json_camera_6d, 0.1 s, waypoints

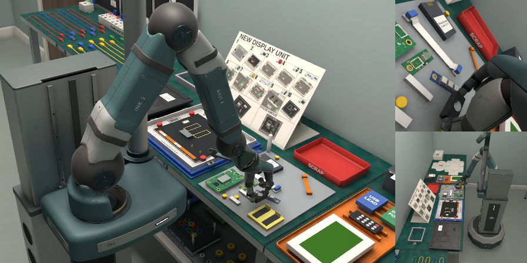R 176 176 1339, 7 91 42, 78 -31 54, 25, tips 15 19 124, 15 73 125, 7 44 68. Base. Camera 900, 4 -85 -53
{"arm": {"position": [0.176, 0.176, 1.339], "rotation": [-0.621, -0.288, 0.729, 0.781, -0.307, 0.544], "gripper": 0.025, "thumb": [0.015, 0.019, 0.124], "index": [0.015, 0.073, 0.125], "middle": [0.007, 0.044, 0.068]}, "base": [0.000, 0.000, 0.000]}

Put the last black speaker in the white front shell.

{"arm": {"position": [0.232, 0.151, 1.360], "rotation": [-0.629, -0.274, 0.727, 0.774, -0.310, 0.553], "gripper": 0.010, "thumb": [0.015, 0.030, 0.122], "index": [0.016, 0.062, 0.123], "middle": [0.007, 0.044, 0.065]}, "base": [0.001, 0.000, 0.000]}
